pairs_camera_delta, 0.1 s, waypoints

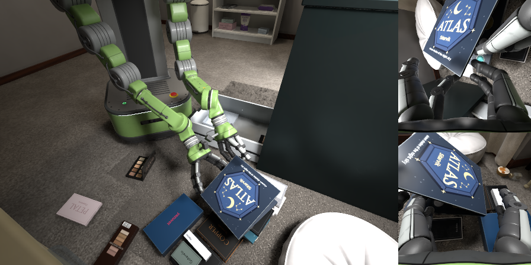R 56 179 715, 52 84 -16, -76 37 -54, 126, tips 18 -74 146, 18 74 147, -18 74 147, -18 -74 147. L 146 103 738, 42 91 4, -47 18 86, 92, tips 13 19 150, 18 -89 139, -18 -14 149, -18 19 147. Camera 783, -2 -74 -67

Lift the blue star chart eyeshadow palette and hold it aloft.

R: position x=+1 y=-1 z=-1 rotation rx=-0.2 ry=+0.3 rz=-0.3 thumb thumb_x=+0 thumb_y=+0 thumb_z=+0 index index_x=+0 index_y=+0 index_z=+0 middle middle_x=+0 middle_y=+0 middle_z=+0 ring ring_x=+0 ring_y=-1 ring_z=-1 | L: position x=+15 y=-5 z=+20 rotation rx=+0.1 ry=+0.0 rz=+0.0 grip=-7 thumb thumb_x=+4 thumb_y=-7 thumb_z=-2 index index_x=+0 index_y=+0 index_z=+0 middle middle_x=+0 middle_y=-1 middle_z=+0 ring ring_x=+0 ring_y=+0 ring_z=+0
